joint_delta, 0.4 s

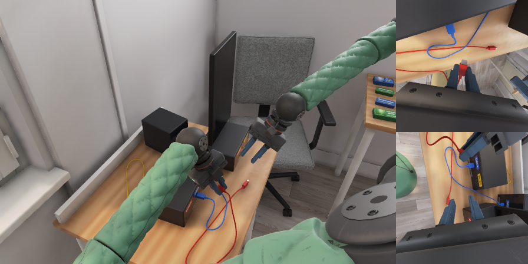R joints 82 52 -111 133 52 -42 -34, 554 -69 917, 21 52 -83, 74 47 48, 31. L joints 43 43 -64 122 77 -86 -108, 535 71 874, -25 -33 -91, 10 -95 31, 16. Torso joints 763. Base. Camera 89 499 1596, 62 -47 -63, -61 -79 -1

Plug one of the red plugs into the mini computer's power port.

R543459492487591374578506 L512521482529409451650484 B500500500
